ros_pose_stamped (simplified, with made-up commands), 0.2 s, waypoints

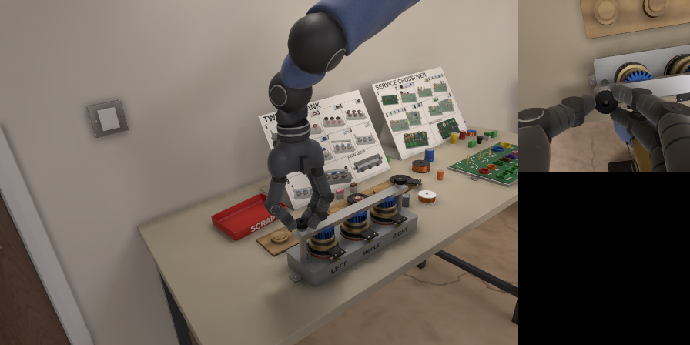R 717 157 1003, 0 -1 -100, -38 -92 1, 19, tips 0 -21 176, 15 20 177, -15 20 177. Base. Camera 296 594 1382, 71 -58 -40, -66 -74 -11
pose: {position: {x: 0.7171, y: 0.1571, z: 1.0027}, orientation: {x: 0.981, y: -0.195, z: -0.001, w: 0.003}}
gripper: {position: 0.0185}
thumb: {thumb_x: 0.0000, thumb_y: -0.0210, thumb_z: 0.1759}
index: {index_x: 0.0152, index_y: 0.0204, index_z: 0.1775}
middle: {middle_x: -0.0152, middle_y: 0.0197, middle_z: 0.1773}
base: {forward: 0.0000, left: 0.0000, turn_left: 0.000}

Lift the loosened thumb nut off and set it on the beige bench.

pose: {position: {x: 0.7160, y: 0.1564, z: 1.0036}, orientation: {x: 1.000, y: 0.031, z: -0.001, w: 0.003}}
gripper: {position: 0.0041}
thumb: {thumb_x: 0.0000, thumb_y: -0.0100, thumb_z: 0.1715}
index: {index_x: 0.0152, index_y: 0.0105, index_z: 0.1745}
middle: {middle_x: -0.0152, middle_y: 0.0112, middle_z: 0.1744}
base: {forward: 0.0000, left: 0.0001, turn_left: 0.000}
